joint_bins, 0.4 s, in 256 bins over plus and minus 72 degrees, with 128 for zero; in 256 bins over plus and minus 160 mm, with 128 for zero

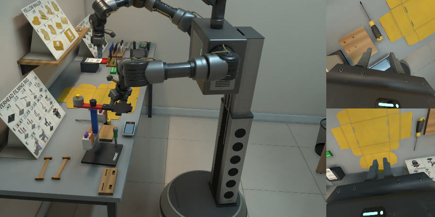R joints 118 27 -130 74 -72 31 140, 619 -340 298, 0 0 -100, 13 99 0, 15. L joints 91 11 -106 100 -52 -16 121, 536 -18 149, 25 -35 -90, -80 -60 1, 50. Torso joints 771. Base. Camera 519 1489 1002, -13 -85 -50, -99 13 4

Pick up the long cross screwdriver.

128 128 128 128 128 128 128 35 114 104 127 88 123 109 163 115 128 128 128 128
